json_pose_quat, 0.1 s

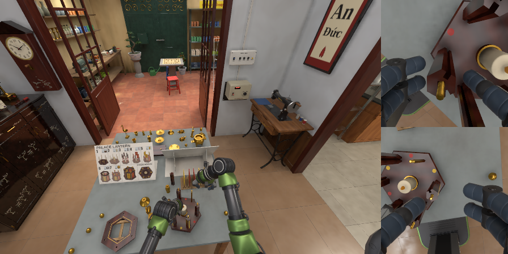R 542 -130 1098, 17 -2 -99, -9 -100 0, 40, tips 0 -29 146, 12 28 146, -12 28 146. L 475 46 940, 8 12 -99, 68 -73 -4, 39, tips 0 29 146, 12 -28 146, -12 -28 147. Base. Head -6 38. Camera 119 -10 1841, 78 -9 -61, -11 -99 0
{"right": {"position": [0.542, -0.130, 1.098], "rotation": [0.006, 0.995, -0.046, 0.084], "gripper": 0.040, "thumb": [0.000, -0.029, 0.146], "index": [0.012, 0.028, 0.146], "middle": [-0.012, 0.028, 0.146]}, "left": {"position": [0.475, 0.046, 0.940], "rotation": [0.043, -0.929, -0.363, -0.058], "gripper": 0.039, "thumb": [0.000, 0.029, 0.146], "index": [0.012, -0.028, 0.146], "middle": [-0.012, -0.028, 0.147]}, "base": [0.000, 0.000, 0.000], "head": [-0.110, 0.660]}

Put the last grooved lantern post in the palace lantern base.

{"right": {"index": [0.012, 0.027, 0.146]}, "left": {"position": [0.475, 0.045, 0.945]}}
